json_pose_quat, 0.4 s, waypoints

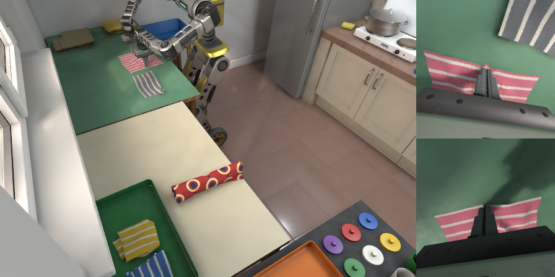R 400 -249 14, 0 0 -100, -100 -7 0, 3. L 382 -32 14, 0 0 -100, 100 8 0, 1. Base. Camera 765 1511 919, -33 -61 -72, -88 48 0
{"right": {"position": [0.400, -0.249, 0.014], "rotation": [0.002, -0.733, 0.681, 0.000], "gripper": 0.003}, "left": {"position": [0.382, -0.032, 0.014], "rotation": [0.003, 0.679, 0.734, -0.001], "gripper": 0.001}, "base": [0.000, 0.000, 0.000]}

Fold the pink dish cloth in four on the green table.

{"right": {"position": [0.400, -0.249, 0.012], "rotation": [0.001, -0.731, 0.682, 0.001], "gripper": 0.006}, "left": {"position": [0.380, -0.033, 0.021], "rotation": [0.000, 0.682, 0.731, -0.001], "gripper": 0.038}}
